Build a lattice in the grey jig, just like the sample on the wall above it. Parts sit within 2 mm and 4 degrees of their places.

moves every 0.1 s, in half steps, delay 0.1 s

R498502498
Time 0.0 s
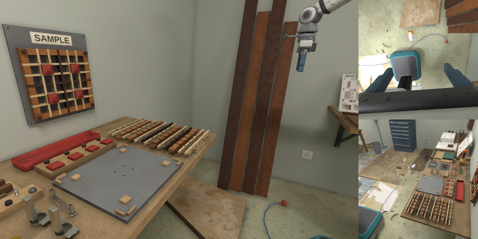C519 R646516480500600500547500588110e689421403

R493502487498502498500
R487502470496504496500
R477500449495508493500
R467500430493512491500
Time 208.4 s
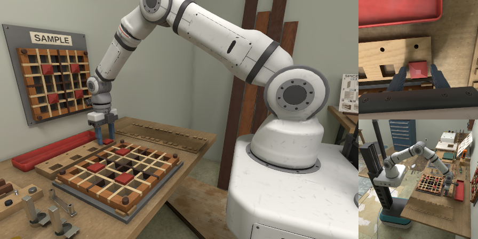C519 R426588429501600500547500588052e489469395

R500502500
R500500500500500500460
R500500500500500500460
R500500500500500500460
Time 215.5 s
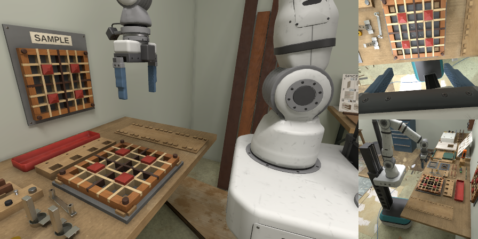C519 R475527374500600500547500588110e552420357

hold
hold
hold
hold
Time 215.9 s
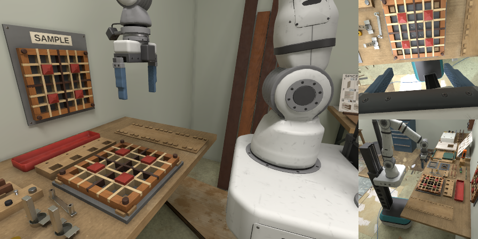C519 R475527374500600500547500588110e552420357

done
